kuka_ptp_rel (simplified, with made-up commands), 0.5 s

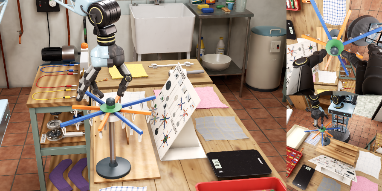R joints -68 38 -95 116 41 71 139, 575 -18 1142, 3 -1 -100, -100 2 -3, 45, tips 0 -36 176, 30 108 170, 0 33 178, -30 107 170. Torso joints 492. Camera 499 -1281 1714, 14 90 -42, 99 -15 0

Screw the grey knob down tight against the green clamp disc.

PTP_REL {A1 -14.30, A2 -7.84, A3 -14.62, A4 9.53, A5 4.19, A6 -22.61, A7 -23.98}
GRIP(69.7)
SET_thumb({thumb_x 0.0, thumb_y -5.3, thumb_z 0.1})
SET_index({index_x 0.0, index_y 12.3, index_z -9.5})
SET_middle({middle_x 0.0, middle_y 6.9, middle_z -0.3})
SET_ring({ring_x 0.0, ring_y 11.1, ring_z -8.6})
